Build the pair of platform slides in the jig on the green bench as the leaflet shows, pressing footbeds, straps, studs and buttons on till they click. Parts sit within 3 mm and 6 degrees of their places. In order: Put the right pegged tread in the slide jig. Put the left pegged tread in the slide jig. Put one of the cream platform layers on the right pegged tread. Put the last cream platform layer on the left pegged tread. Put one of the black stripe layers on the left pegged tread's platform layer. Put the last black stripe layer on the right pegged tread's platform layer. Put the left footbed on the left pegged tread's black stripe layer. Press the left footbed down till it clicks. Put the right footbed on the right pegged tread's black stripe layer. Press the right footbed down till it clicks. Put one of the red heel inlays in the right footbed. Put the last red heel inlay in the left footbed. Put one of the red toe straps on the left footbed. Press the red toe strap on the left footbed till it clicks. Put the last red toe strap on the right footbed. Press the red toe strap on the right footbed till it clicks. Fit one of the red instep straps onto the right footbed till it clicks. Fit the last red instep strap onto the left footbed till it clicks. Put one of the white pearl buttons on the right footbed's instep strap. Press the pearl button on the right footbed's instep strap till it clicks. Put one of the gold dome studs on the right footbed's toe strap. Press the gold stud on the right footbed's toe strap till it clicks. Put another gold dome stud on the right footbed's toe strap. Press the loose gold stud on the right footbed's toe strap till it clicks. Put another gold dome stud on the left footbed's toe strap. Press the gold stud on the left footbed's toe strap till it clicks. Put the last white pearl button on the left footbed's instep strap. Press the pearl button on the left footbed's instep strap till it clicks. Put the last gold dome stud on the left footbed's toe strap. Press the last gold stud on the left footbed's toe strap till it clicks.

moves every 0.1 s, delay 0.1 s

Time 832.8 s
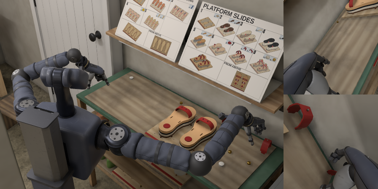C536 R632783546531592477560500580068t515506625i524588625m506588625r490540566l478539559e553746476 L441768636500600500404500471063t515506624i515400625m506457574r490459566l478461560e343749627

R502500499499501500500
hold
R500500501500500500500
R500500501
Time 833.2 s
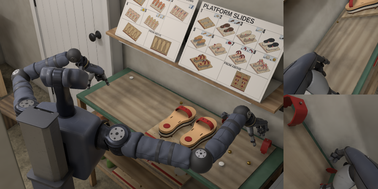C536 R633783545531592476562500579068t515506625i524588625m506588625r490540566l478539559e554746477 L441768636500600500404500471063t515506624i515400625m506457574r490459566l478461560e343749627

R501501499
R506503495
R512507491
R514508490
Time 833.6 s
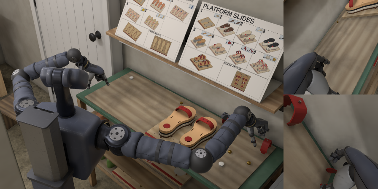C536 R635784544531592476562500579068t515506625i524588625m506588625r490540566l478539559e554746477 L441768636500600500404500471063t515506624i515400625m506457574r490459566l478461560e343749627

R514507490
R512505491
R508504493t500502500i500496500m500496500
R505503495t500503500m500495500
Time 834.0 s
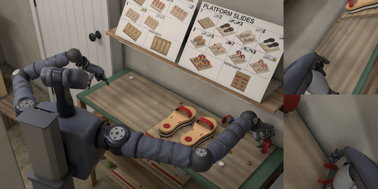C536 R641787540531592476562500579068t515506625i524588625m506588625r490540566l478539559e554746478 L441768636500600500404500471063t515506624i515400625m506457574r490459566l478461560e343749627

R503502498i500495500m500495500
Rt500503500i500495500m500495500
R500500500t500503500i500495500m500495500
Ri500495500m500495500
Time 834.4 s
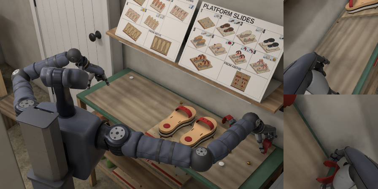C536 R642788539531592476562500579058t515509625i523582625m506582625r490540566l478539559e554746478 L441768636500600500404500471063t515506624i515400625m506457574r490459566l478461560e343749627

Rt500503500i500495500m500495500
Rt500499500i501500500m500495500
Ri500501500m500498500
Rt501504500i500498500
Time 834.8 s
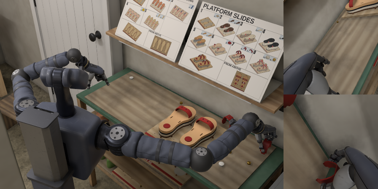C536 R642788539531592476562500579054t515509625i524579626m506577626r490540566l478539559e554746478 L441768636500600500404500471063t515506624i515400625m506457574r490459566l478461560e343749627

Rt501510499i499495499m500498499r500500498l501500498
Rt501513499i499493499m500496499r500500497
Rl501501497
Rt500512499i500492500m500493499r500500497
Rr500500497l501500498
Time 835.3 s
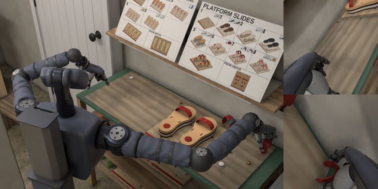C536 R642788539531592476562500579052t515511624i523578625m506577625r490540563l479540557e554746478 L441768636500600500404500471063t515506624i515400625m506457574r490459566l478461560e343749627

Ri500493499l500500498
Rt501513499r500500497l500500498
hold
Rr500501497l500501498
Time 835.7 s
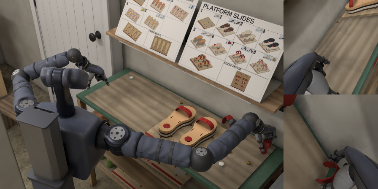C536 R642788539531592476562500579052t515510624i524577625m506576625r490540560l479540554e554746478 L441768636500600500404500471063t515506624i515400625m506457574r490459566l478461560e343749627

R500499500
R498493499500499500500
R493486498500498500500r500501498l500501498
R484484496500494499500
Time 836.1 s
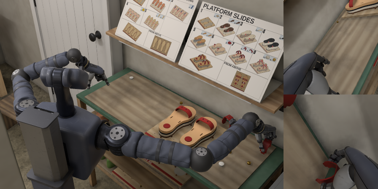C536 R641786539531592476561500579052t515510624i524577625m506576625r490541558l479541553e554746477 L441768636500600500404500471063t515506624i515400625m506457574r490459566l478461560e343749627

R475486495501489499500e490512478
R465487496501483500500r499502499e487516474
R458489498500479501500e485519474
R455486502500477500500
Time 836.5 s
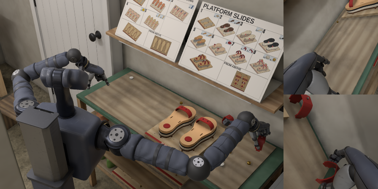C536 R629780538536592484544499590052t515510624i524577625m506576625r490542556l478542551e548752466 L441768636500600500404500471063t515506624i515400625m506457574r490459566l478461560e343749627

R455485506500476501500
R455484508499475501500
R455485508500475501500
R455485506500475501500
